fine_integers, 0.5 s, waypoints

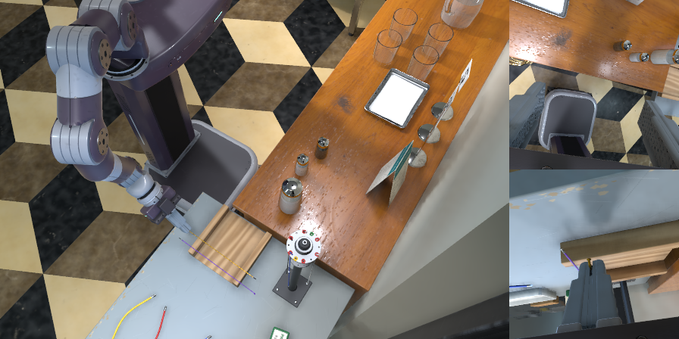R 320 -383 47, 70 -4 -71, 6 100 0, 1. L 379 239 443, 31 -26 -91, 3 -96 28, 94. Base. Camera 711 -598 1170, -26 37 -89, 84 54 -2
32002,-38329,4747,677,23603,-283,51,37853,23902,44299,28265,1105,4417,9400,0,0,0

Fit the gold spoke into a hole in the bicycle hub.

31173,-38259,6300,660,23571,-283,49,37819,23912,44314,28253,1104,4431,9400,2,-3,3
